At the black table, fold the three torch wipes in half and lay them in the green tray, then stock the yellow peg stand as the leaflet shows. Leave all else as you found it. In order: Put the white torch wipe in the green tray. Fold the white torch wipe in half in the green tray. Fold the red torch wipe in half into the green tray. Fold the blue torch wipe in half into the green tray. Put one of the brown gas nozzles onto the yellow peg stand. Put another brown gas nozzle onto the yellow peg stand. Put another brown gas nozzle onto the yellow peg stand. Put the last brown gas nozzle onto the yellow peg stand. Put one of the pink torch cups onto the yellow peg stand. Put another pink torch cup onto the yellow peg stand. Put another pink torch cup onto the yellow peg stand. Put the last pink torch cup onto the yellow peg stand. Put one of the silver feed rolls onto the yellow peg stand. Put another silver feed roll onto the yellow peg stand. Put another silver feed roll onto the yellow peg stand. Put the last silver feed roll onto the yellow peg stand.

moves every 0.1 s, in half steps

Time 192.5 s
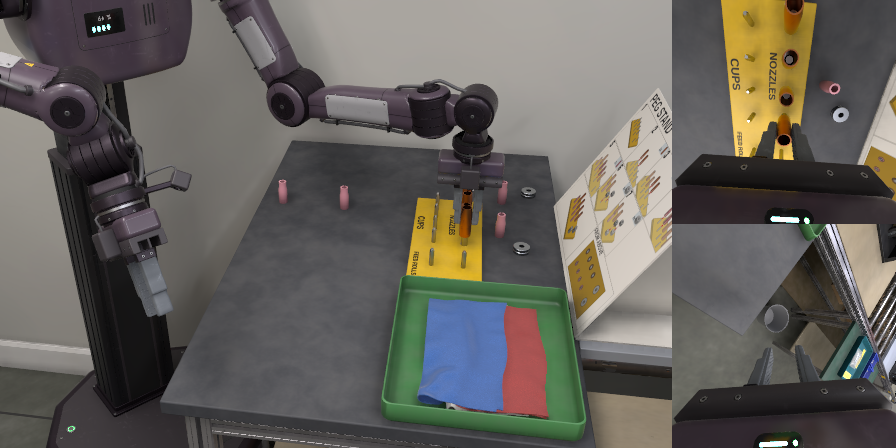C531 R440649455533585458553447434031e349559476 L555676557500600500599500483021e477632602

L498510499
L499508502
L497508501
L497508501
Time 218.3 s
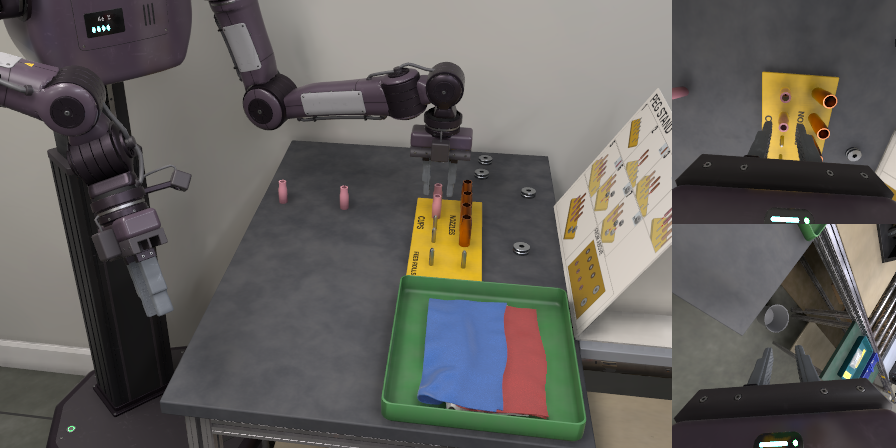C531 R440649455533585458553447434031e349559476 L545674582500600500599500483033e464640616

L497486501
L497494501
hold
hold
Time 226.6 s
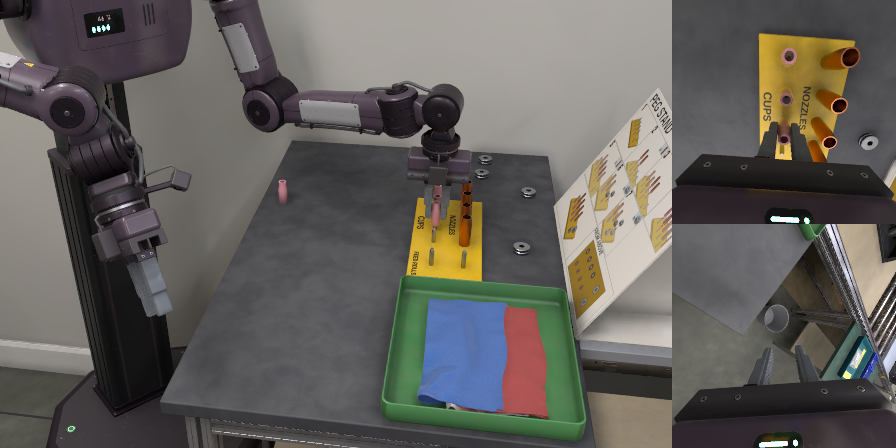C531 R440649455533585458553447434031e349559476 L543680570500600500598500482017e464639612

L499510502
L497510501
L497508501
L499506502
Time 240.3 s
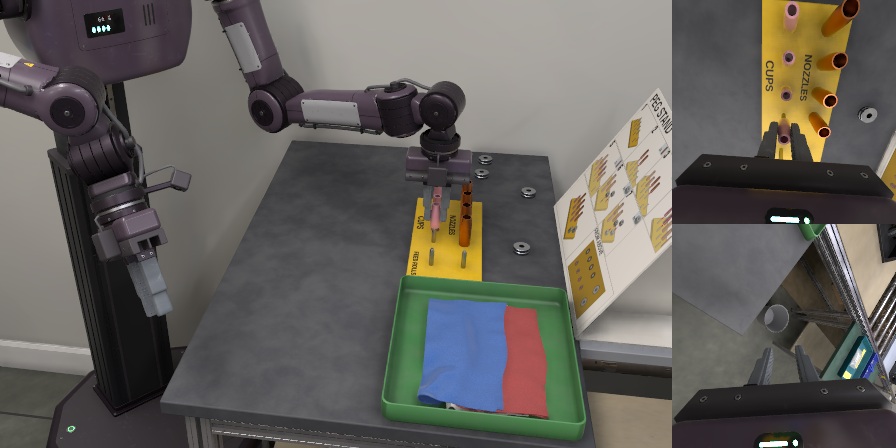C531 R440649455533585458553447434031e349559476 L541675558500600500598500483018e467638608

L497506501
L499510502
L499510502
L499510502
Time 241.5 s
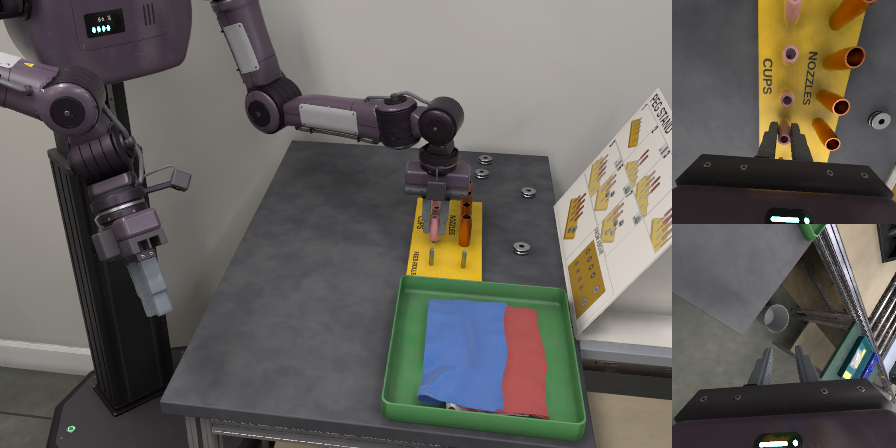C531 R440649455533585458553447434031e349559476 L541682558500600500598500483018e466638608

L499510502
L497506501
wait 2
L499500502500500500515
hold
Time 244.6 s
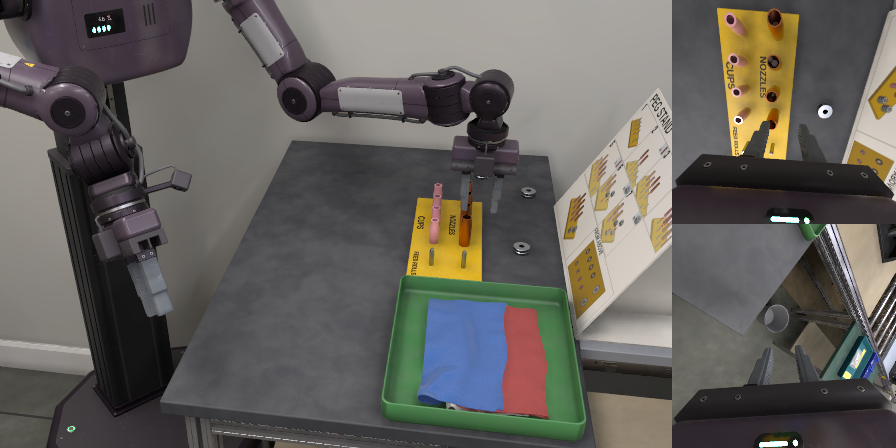C531 R440649455533585458553447434031e349559476 L562669556499600500598501483041e482628600

L559498495
L559496495499498497504
L559496495
L556498497
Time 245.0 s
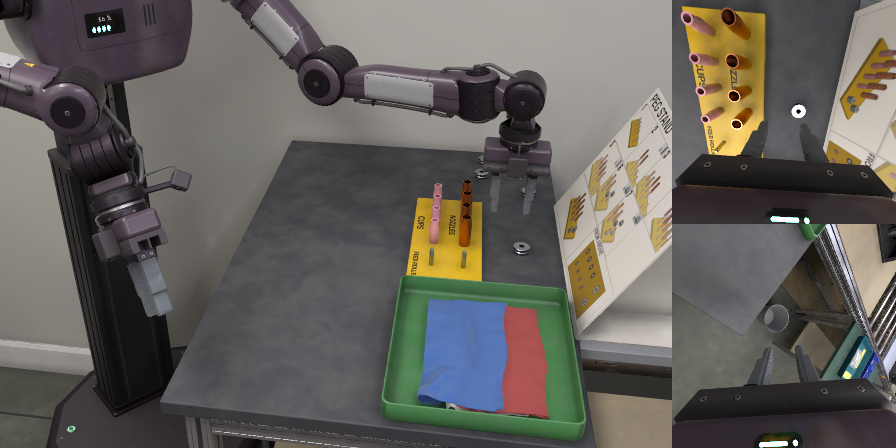C531 R440649455533585458553447434031e348559476 L575669555499600500599501483045e492618595

L544498496
L529496497
L513496500
hold
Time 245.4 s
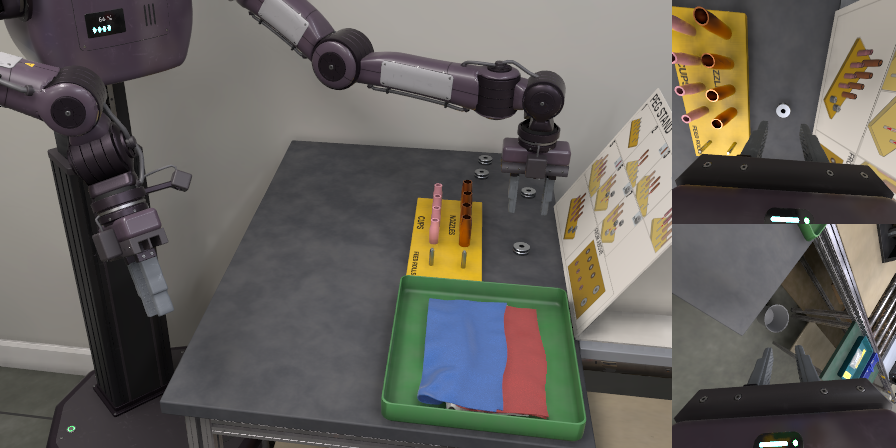C531 R440649455533585458553447434031e348559476 L581669555500600500599500483045e499610592

hold
hold
hold
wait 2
L493496502
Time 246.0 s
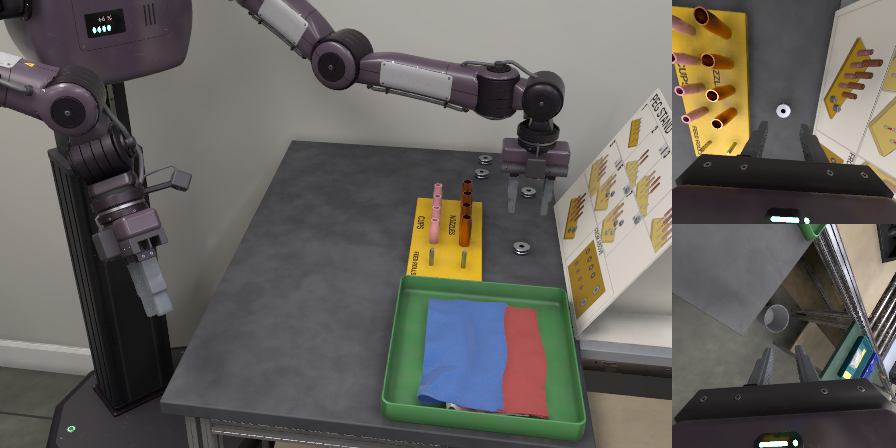C531 R440649455533585458553447434031e348559476 L581669555500600500599500483045e498610592

hold
hold
hold
R497504501 L497502501
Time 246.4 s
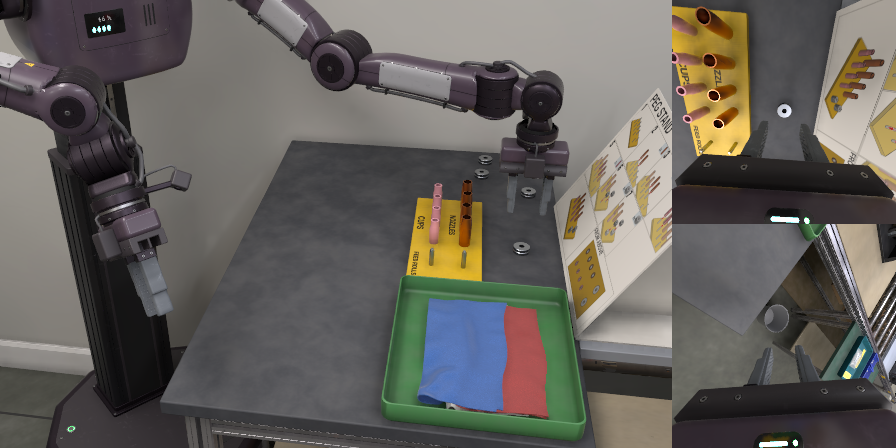C531 R440649455533585458553447434031e348559476 L581669555500600500599500483045e498611593

R497516501e504518499 L497516501e507508498
R497532501e504536499 L497532501e506526500
R497544501e506546500 L495544502e505534498
R498548499e507546498 L497546501e506530496
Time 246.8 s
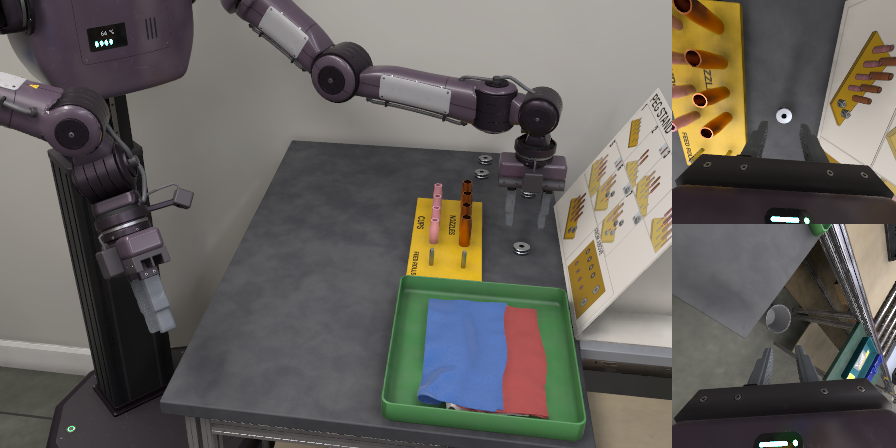C531 R440658455533585458553447434031e349566476 L581677555500600500599500483045e498616593

R498544499e506544500 L496542501e506530496
R497534501e504540499 L497532503e504532495
R497520501e502532501 L495520502e503530497
Le505514498
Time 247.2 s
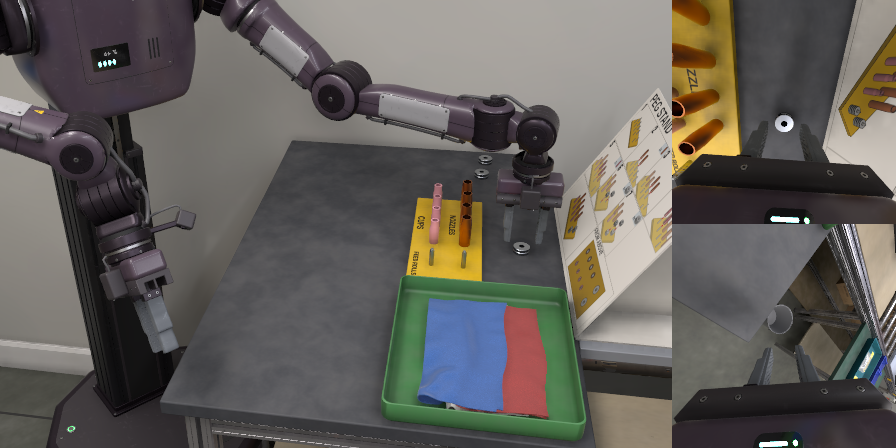C531 R440664455533585458553447434031e348574476 L581684555500600500599500483045e498625593

hold
hold
hold
L497498501
L497500501
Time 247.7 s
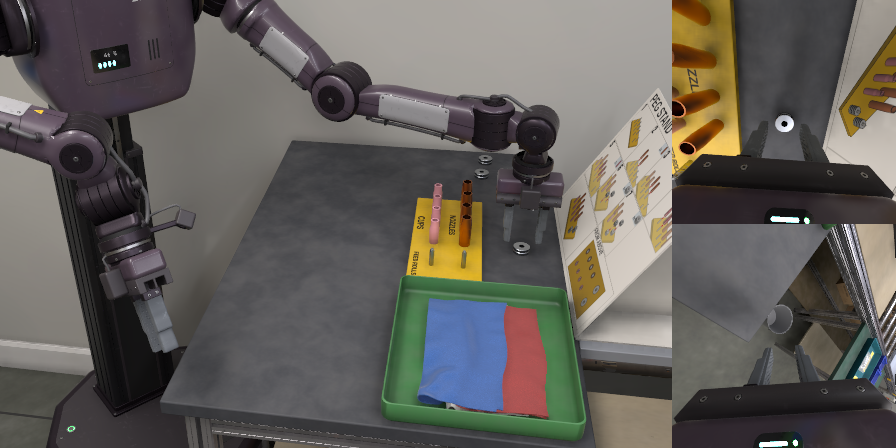C531 R440664455533585458553447434031e348574476 L581684555500600500599500483045e498625593

L497502501
L497506503500502500500
L497510503
L496514501
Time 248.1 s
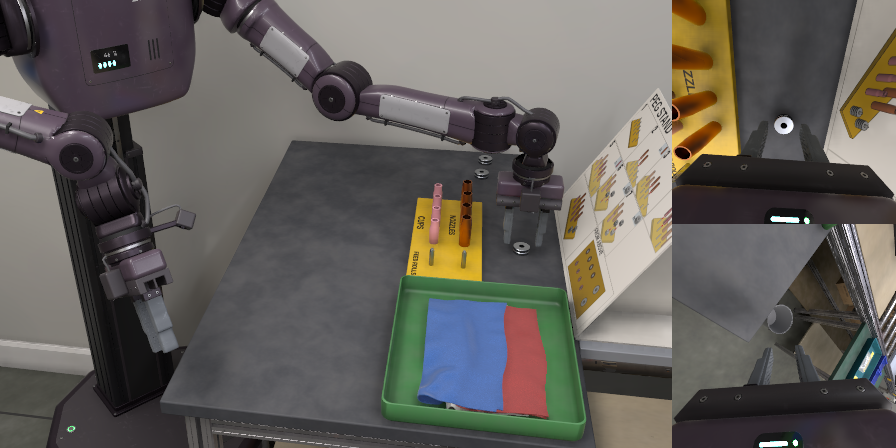C531 R440664455533585458553447434031e348574476 L581686555500600500598500482045e499625593

L497516501
L497514501
L497508503
L495504502
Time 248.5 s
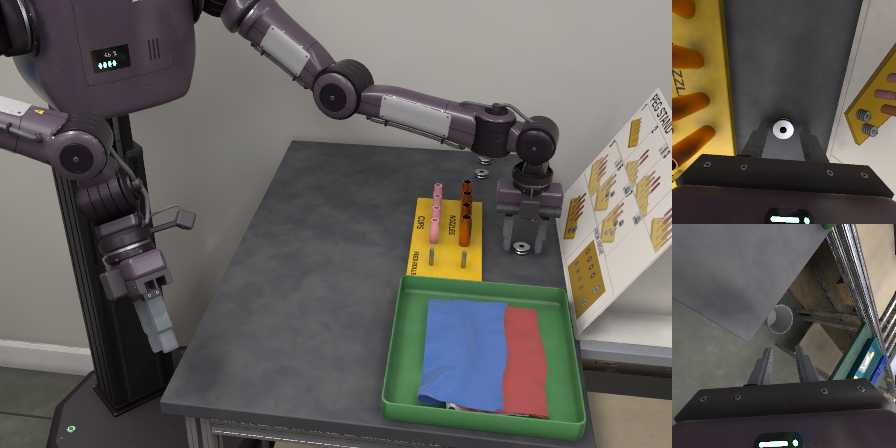C531 R440664455533585458553447434031e348574476 L581689555500600500598500482045e499624593

hold
hold
L496496501500500500496
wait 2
L497498503
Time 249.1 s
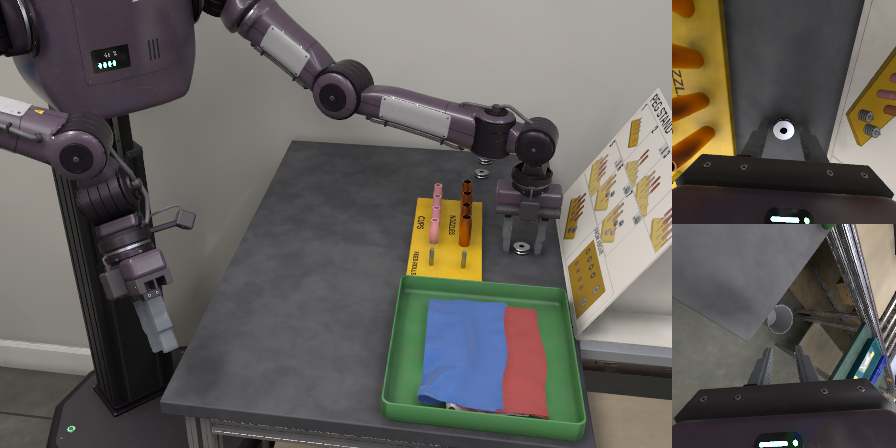C531 R440664455533585458553447434031e348574476 L581689555500600500598500482045e499624593

hold
L497496503500500500496
hold
L496498501501500498496
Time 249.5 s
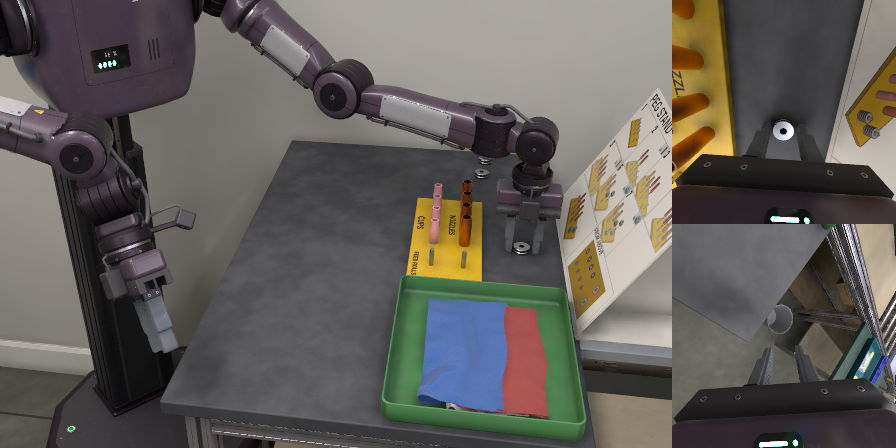C531 R440664455533585458553447434031e348574476 L581689555499600500598501482037e499624593

L496498501
L496498501498500499496
hold
L495498502500500500496
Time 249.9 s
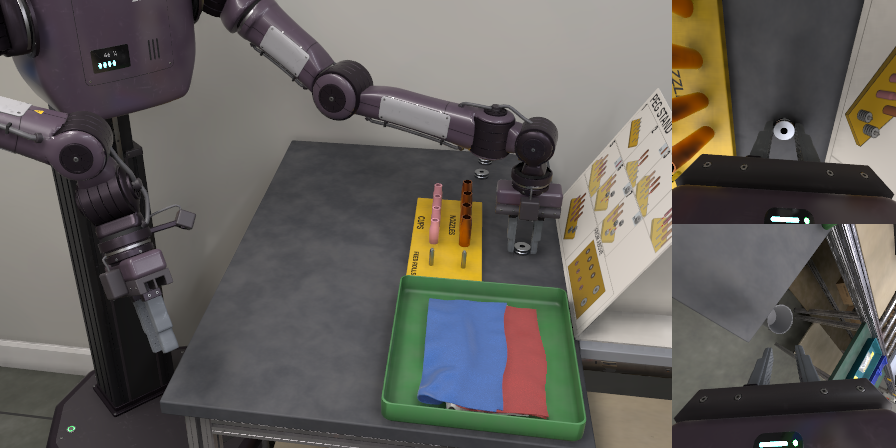C531 R440664455533585458553447434031e348574476 L581689555500600500598500483030e499625593

hold
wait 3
L495488502
L497478503
L497468501
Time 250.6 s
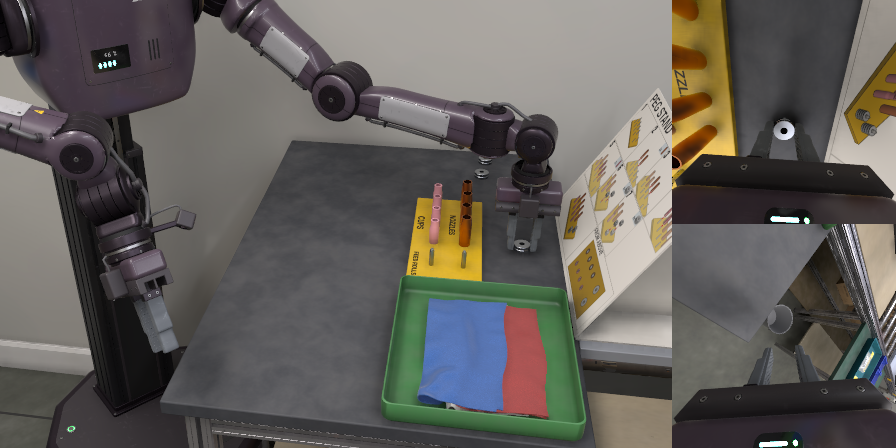C531 R440664455533585458553447434031e348574476 L581688555500600500598500483029e498625593

L497460501
L496458501
L497460501
L497468501
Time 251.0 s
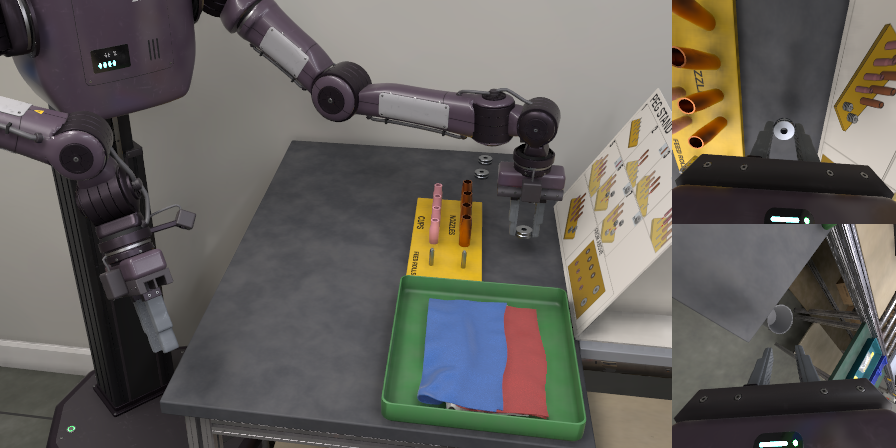C531 R440664455533585458553447434031e348574476 L581680555500600500598500483029e498626593

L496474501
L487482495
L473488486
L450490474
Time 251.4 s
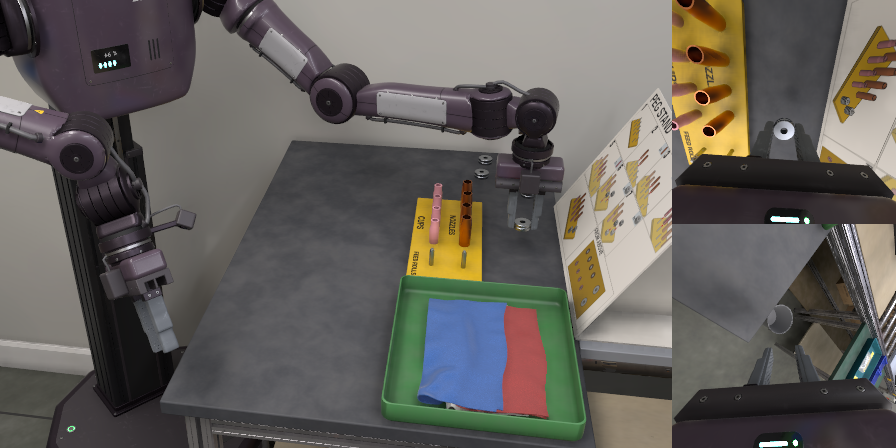C531 R440664455533585458553447434031e348574476 L579676553500600500598500483029e497627593

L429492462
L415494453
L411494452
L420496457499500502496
